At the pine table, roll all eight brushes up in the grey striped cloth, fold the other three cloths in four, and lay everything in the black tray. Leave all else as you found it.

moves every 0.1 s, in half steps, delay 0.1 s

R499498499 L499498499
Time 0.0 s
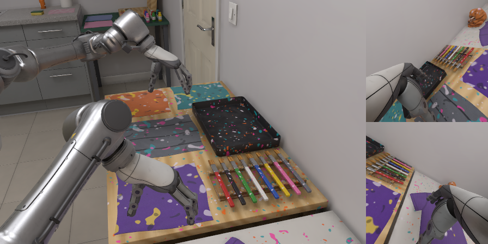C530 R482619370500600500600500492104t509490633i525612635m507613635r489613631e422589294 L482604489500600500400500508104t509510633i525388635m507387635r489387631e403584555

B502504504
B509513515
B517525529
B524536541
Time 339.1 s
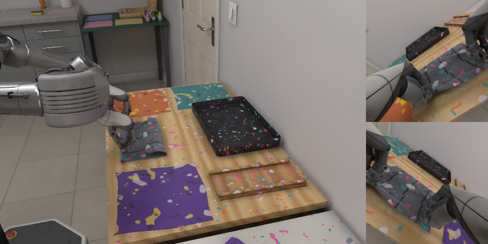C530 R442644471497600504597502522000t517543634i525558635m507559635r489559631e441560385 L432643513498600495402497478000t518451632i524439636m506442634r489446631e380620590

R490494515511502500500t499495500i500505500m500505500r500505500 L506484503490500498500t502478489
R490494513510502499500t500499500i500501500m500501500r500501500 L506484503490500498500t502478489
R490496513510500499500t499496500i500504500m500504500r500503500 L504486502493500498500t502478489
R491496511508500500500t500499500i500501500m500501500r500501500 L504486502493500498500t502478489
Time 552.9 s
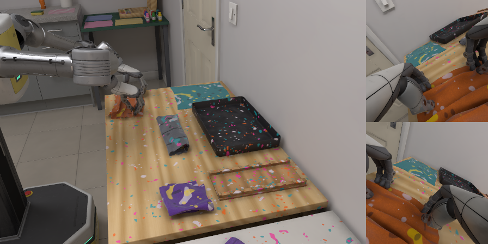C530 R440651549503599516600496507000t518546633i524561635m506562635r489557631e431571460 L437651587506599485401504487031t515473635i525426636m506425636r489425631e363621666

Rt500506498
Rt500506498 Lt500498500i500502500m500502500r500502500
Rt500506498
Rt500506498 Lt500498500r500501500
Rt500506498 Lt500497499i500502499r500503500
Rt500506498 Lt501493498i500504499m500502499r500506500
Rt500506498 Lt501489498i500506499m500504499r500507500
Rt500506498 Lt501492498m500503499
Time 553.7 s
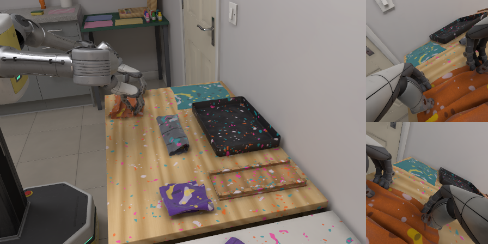C530 R440651549503599516600496507000t518546633i524561635m506562635r489557631e431571460 L437651587506599485401504487022t516467633i525430635m506428635r489430631e363621666

Rt500506498 L499498499501498499500t500494498m500502499
Rt500506498 Lt499506502i500498501m500499501r500498500
Rt500506498 Lt499503501i500499500m500500501r500499500
Rt500506498 Lt499506502i500499501
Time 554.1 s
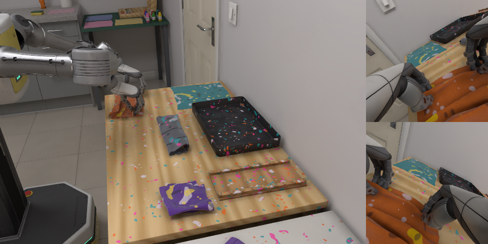C530 R440651549503599516600496507000t518546633i524561635m506562635r489557631e431571460 L437651587506599486401504486016t516463633i525432635m506430635r489433631e363621666

Rt500506498 Lt500502500
Rt500506498 Lt500497499i500502499m500501499
Rt500506498 Lt500499501i500501500m500502500
Rt500506498 Lt500499500i500502500m500501500
Rt500506498 Lt500496499i500503500m500502500
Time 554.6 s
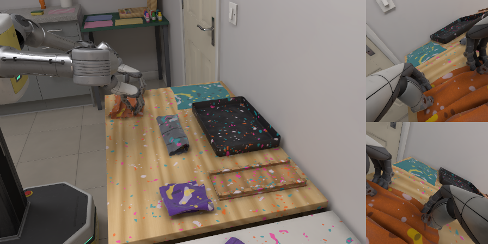C530 R440651549503599516600496507000t518546633i524561635m506562635r489557631e431571460 L437651587506599486401504486016t516464634i525433635m506432635r489433631e363621666

Rt500506498 Lt500501500i501500500m500501500
Rt500506498 Lt500500501i500501500m500503500r500502500
Rt500506498 Lt500499500i500501500m500501500r500506500
Rt500506498 Lt500501500i500501500m500501500r500502500
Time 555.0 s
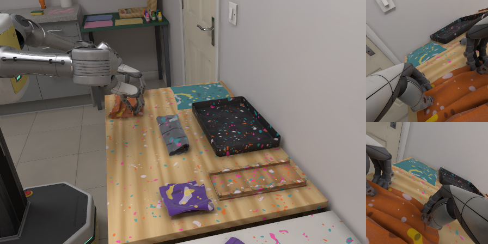C530 R440651549503599516600496507000t518546633i524561635m506562635r489557631e431571460 L437651587506599486401504486014t516464634i525435635m506434635r489434631e363621666

Rt500506498 Lt500498500i500501500m500501500r500502500
Rt500506498 Lt500501500i500499500r500498500
Rt500506498 Lt500501500r500501500
Rt500506498 L499500499t500499500i500502500m500503500
Rt500506498 L499500499499500499500t500497500i500502500m500501500r500504500
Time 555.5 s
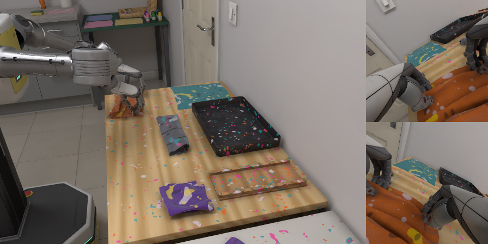C530 R440651549503599516600496507000t518546633i524561635m506562635r489557631e431571460 L437651587506599486401504486012t516464634i525435635m506435635r489436631e363621666

Rt500506498 Lt501492498i499504499m500502499r500504500
Rt500506498 Lt500499500i500501500m500501500r500499500
Rt500506498 Lt500499500i500501500m500501500r500501500
Rt500506498 Lt500497499i500502499m500502499r500503500
Rt500506498 Lt500492498i499505499m500503499
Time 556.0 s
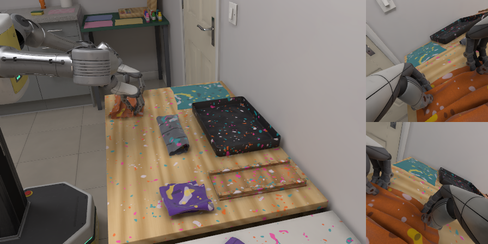C530 R440651549503599516600496507000t518546633i524561635m506562635r489557631e431571460 L437651587507599485401505486006t517460634i525438635m506437635r489438631e363621666

Rt500506498 Lt500494498i499504499
Rt500506498 Lt500495499
Rt500506498 Lt500495499i500504499m500502500r500502500
Rt500506498 Lt500494498
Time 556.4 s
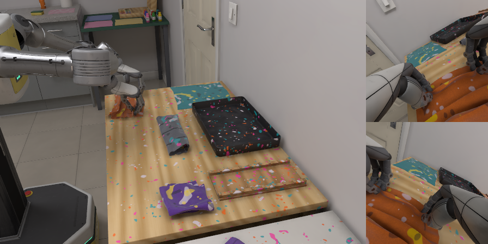C530 R440651549503599516600496507000t518546633i524561635m506562635r489557631e431571460 L437651587507599485401505486000t518456633i524441634m506440634r489442631e363621666

Rt500506498 Lt500494498
Rt500506498 Lt500494498i499505499m500503500r500501500
Rt500506498 Lt500494498m500502499
Rt500506498 Lt500493498i499505498m500502499r500501500
Rt500506498 Lt500492498i499505498m500503499r500502500
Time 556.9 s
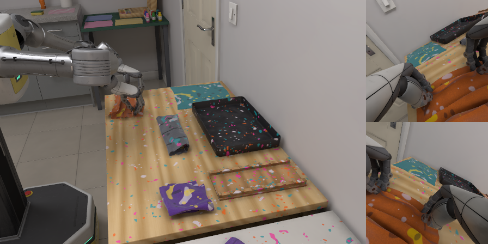C530 R440651549503599516600496507000t518546633i524561635m506562635r489557631e431571460 L437651587507599485401505486000t518456633i524442635m506441635r489444632e363621666

Rt500506498 Lt500492497
Rt500506498 Lt500493497
Rt500506498 Lt500492497i499506498
Rt500506498 Lt500492498
Rt500506498 Lt500492498
R499494499501498501500t500506498 L499494499t500492497
R499488499500498503500t500506498 L499486499500500503500t500492497
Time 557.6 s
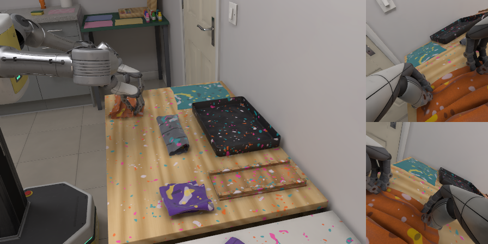C530 R440651549503599516600496507000t518546633i524561635m506562635r489557631e431571460 L437651587507599485401505486000t518455633i525441635m507442635r489446632e363621666

R500476500500498506500t500506498 L497474500500500506500t500492497i499507498
R500464500500498508500t500506498 L496464498498498510500t500492497
R500456500501496510500t500506498 L496456498500498511500t500492497
R499454501500494511500t500506498 L496454498500498511500t500491497m500503499r500501500
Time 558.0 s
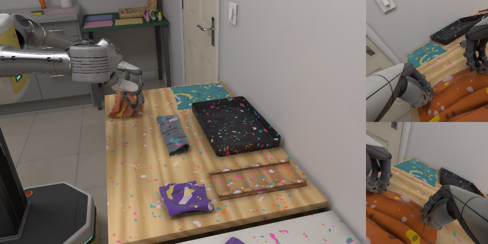C530 R440646549499599516600500509000t518546633i524561635m506562635r489557631e430568458 L437646587503599484401501486000t518456633i525442635m507442635r489446632e365618666

R499454501500494511500t500506498 L493454498500498511500t501491497
R499456501500494511500t500506498 L493456498498498513500t501491497e524464502
R497458500498494513500t500506498 L490458498498498513500t501491497
R496456498498494513500t500506498 L489456500498496513500t501491497
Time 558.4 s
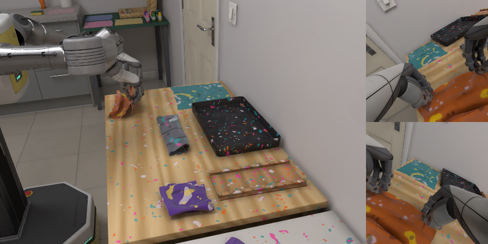C530 R439636550489598515599509514000t518546633i524561635m506562635r489557631e428560455 L435636587494598483402491484000t518456633i525442635m507442635r489447632e372610666

R493456498498494513500t500506498 L486456500498496513500t501491497
R490456498498494513500t500506498i499494498 L484454498498496513500t501491497
R490456498498492513500t500506498 L483454497498496513500t501491497
R490456498498494513500t500506498 L483456497498496513500t501491497e518458502
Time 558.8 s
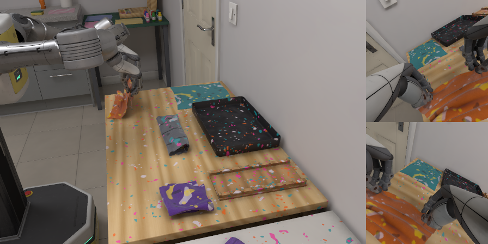C530 R438628549481597513597517517000t518546633i524561635m506562635r489557631e427556453 L433628587486597481403483482000t518456633i525442635m507442635r489447632e375605666

R490456498498494513500t500506498m500498499 L483456497498496513500t501491497e517440509
R487456498497496511500t500506498 L483454500498496513500t501491497e512430513
R487454498497498511500t500506498 L482452498497498511500t501491497e508428514
R484452498498498513500t500506498 L480450497497500511500t501491497e508434509
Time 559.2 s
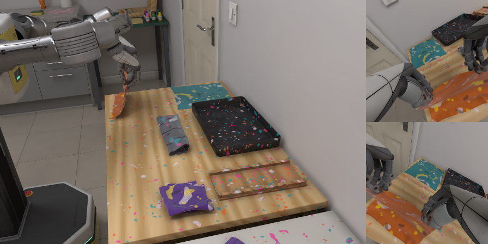C530 R436619549472595510594526521000t518546633i524561635m506562635r489557631e426552452 L429619586478595479406474479000t518456633i525442635m507442635r489447632e378594667

R483448497498498513500t500506498 L480448497498500513500t501491497e511442500
R483444497497500511500t500506498 L479444495498500513500t501491497e506436506
R483446497497500511500t500506498 L479446495497500511500t501491497e503432503
R482452495497500511500t500506498 L480450497498500510500t501491497
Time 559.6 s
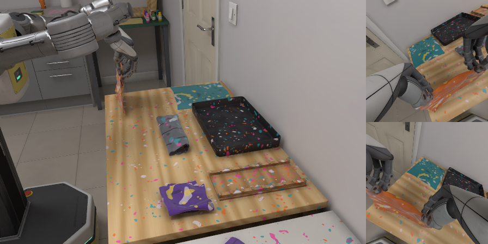C530 R432608548464593508592534521000t518546633i524561635m506562635r489557631e425547451 L425608585470593478408466479000t518456633i525442635m507442635r489447632e379580669

R486460497498500510500t500506498 L484460498497500508500t501491497
R489474497t500506498 L489472497498500507500t501491497
R494484500500500503500t500506498 L493482498t501491497
R496492498t500506498 Lt501491497
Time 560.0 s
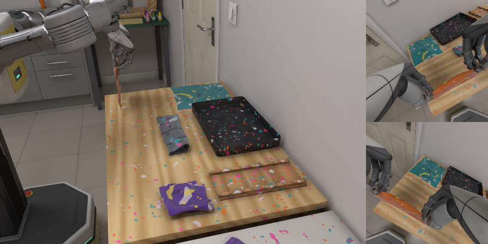C530 R429600548458590507589540520000t518546633i524561635m506562635r489557631e424543451 L421600585465590476411460480000t518456634i525442635m507442635r489447632e379571669

Rt500506498 Lt501491497
Rt500506498 Lt501491497
Rt500506498 Lt501491497
Rt500506498 Lt501491497
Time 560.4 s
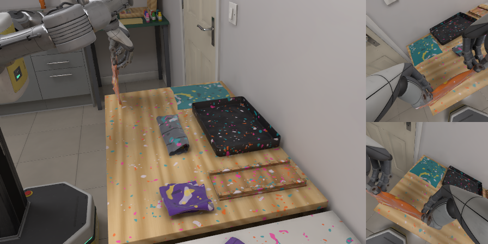C530 R429599548457590507589541520000t518546633i524561635m506562635r489557631e424543451 L421599585464590476411459480000t518456634i525442635m507442635r489447632e380571669

Rt500506498 Lt501491497
Rt500506498 Lt501491497
Rt500506498 Lt501491497
Rt500507498 Lt501491497
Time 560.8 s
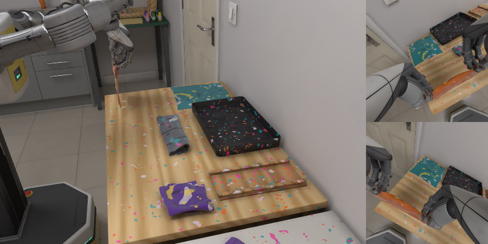C530 R429599548457590507589541520000t518546633i524561635m506562635r489557631e424543451 L421599585464590476411459480000t518456634i525442635m507442635r489447632e380571669

Rt500507498 Lt501491497
Rt500507498r500499500 Lt501491497
Rt500507497i499493498 Lt501491497
Rt500507497 Lt501491497
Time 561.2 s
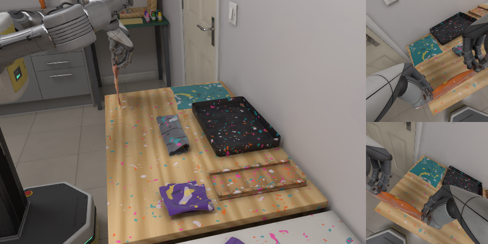C530 R429599548457590507589541520000t518547633i524561635m506562635r489557631e424543451 L421599585464590476411459480000t518456634i525442635m507442635r489447632e380571669

Rt500507497 Lt501491497
Rt500507497m500498499 Lt501491497
Rt500507497 Lt501491497
Rt500507497 Lt501491497
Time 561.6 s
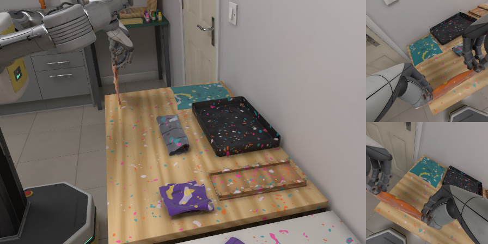C530 R429599548457590507589541520000t518546633i524560635m506562635r489556631e424543451 L421599585464590476411459480000t518456634i525442635m507442635r489447632e380571669

Rt500508498 Lt501491497
Rt500508498 Lt501491497
Rt500508498 Lt501491497
Rt500507497 Lt501491497
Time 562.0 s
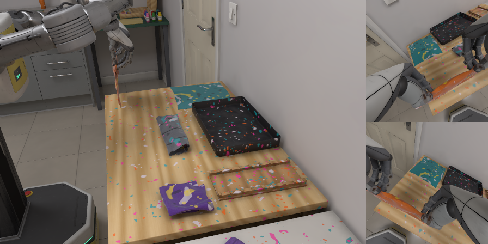C530 R429599548457590507589541520000t518546633i524560636m506562635r489556631e424543451 L421599585464590476411459480000t518456634i525442635m507442635r489447632e380571669

Rt500508497i499493497m500497499 Lt501491497
Rt500508497r500499500 Lt501491497
Rt500508497 Lt501491497
Rt500508497 Lt501491497
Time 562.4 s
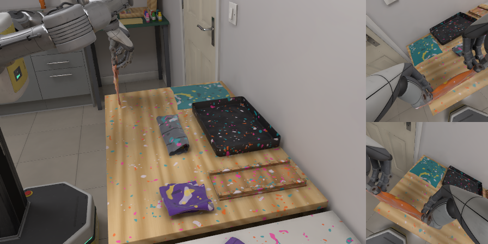C530 R429599548457590507589541520000t518546633i524561635m506561635r489556631e424543451 L421599585464590476411459480000t518456634i525442635m507442635r489447632e380571669

Rt500507497 Lt501491497
Rt500507498 Lt501491497
Rt500507498 Lt501491497
Rt500508498i499493498 Lt501491497
